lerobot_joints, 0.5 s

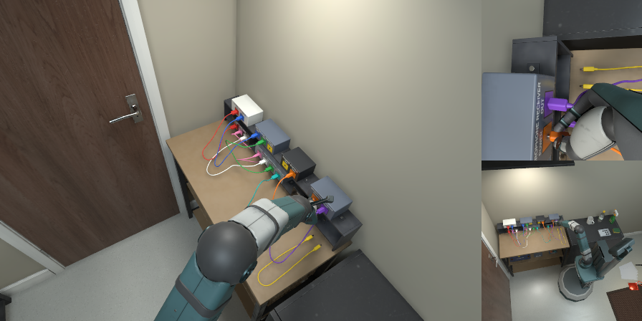R joints 73 37 97 10 146, 270 -644 163, 58 -73 -36, -48 5 -88, 0, tips 7 42 122, 15 61 126, 7 45 63. Torso joints 619. Base. Camera -18 -142 977, 54 -35 -76, -52 -86 3
{"j1.pos": 72.5, "j2.pos": 37.0, "j3.pos": 97.1, "j4.pos": 10.3, "j5.pos": 146.3, "grip.pos": 0, "thumb_x.pos": 7.4, "thumb_y.pos": 42.4, "thumb_z.pos": 121.7, "index_x.pos": 15.3, "index_y.pos": 60.6, "index_z.pos": 126.3, "middle_x.pos": 6.7, "middle_y.pos": 45.1, "middle_z.pos": 63.1, "t1.pos": 619.1, "forward.pos": 0.0, "left.pos": 0.0, "turn_left.pos": 0.0}

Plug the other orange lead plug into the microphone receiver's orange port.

{"j1.pos": 72.0, "j2.pos": 37.2, "j3.pos": 98.3, "j4.pos": 6.5, "j5.pos": 144.7, "grip.pos": 0, "thumb_x.pos": 18.8, "thumb_y.pos": 71.4, "thumb_z.pos": 107.7, "index_x.pos": 23.3, "index_y.pos": 22.0, "index_z.pos": 106.3, "middle_x.pos": 6.7, "middle_y.pos": 45.1, "middle_z.pos": 62.1, "t1.pos": 619.2, "forward.pos": 0.0, "left.pos": 0.0, "turn_left.pos": -0.1}
